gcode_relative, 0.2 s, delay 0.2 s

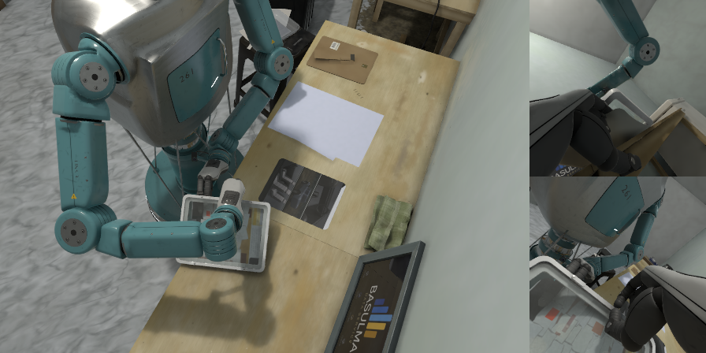R 389 -188 79, -12 27 -96, -37 88 29, 0, tips 18 36 106, 19 53 108, 7 45 62. L 311 -229 10, 42 -80 -42, -19 38 -91, 40, tips 15 -7 125, 15 -81 125, 6 -43 75. Camera 683 -482 942, -27 40 -88, 83 56 -1

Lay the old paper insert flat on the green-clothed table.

T1 G91 G1 X0.0 Y0.0 Z0.0 A0.0 B0.0 C0.0 S0.1
T2 G91 G1 X0.4 Y-0.6 Z1.7 A-0.4 B-0.3 C0.0 S31.5
T2 M100 (thumb) 0.0 -3.6 0.0
T2 M100 (index) 0.0 2.9 0.0
